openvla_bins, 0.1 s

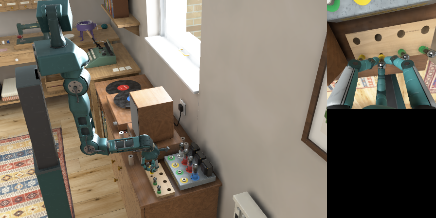R -66 328 1830, 3 85 52, -34 50 -80, 14, tips 0 -15 152, 14 8 152, -12 7 152. Base. Camera 1295, -2 -85 -52

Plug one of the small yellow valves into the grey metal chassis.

136 126 124 128 129 127 40 128 128 128 128 128 128 128 128 128 128 128 128
